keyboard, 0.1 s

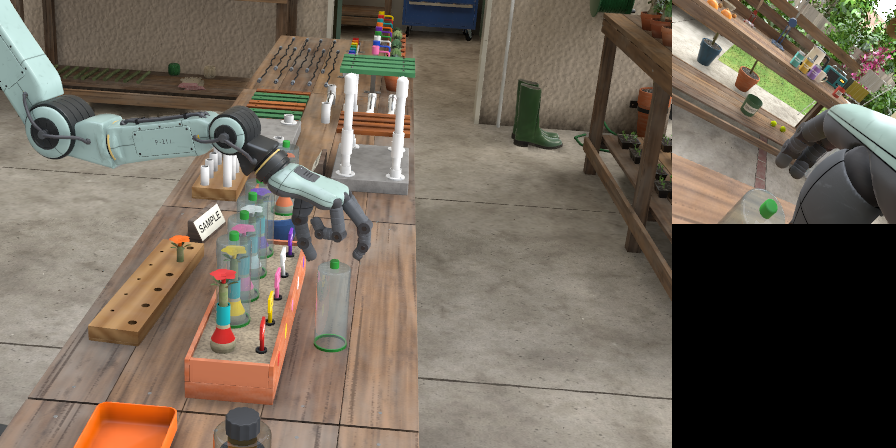R 31 633 1466, 24 97 -7, 92 -25 -29, 69, tips 19 12 149, 31 100 150, 8 100 150, -13 49 79. Base. Camera 817, 2 37 93, 100 -5 0

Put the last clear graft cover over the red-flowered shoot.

> f6
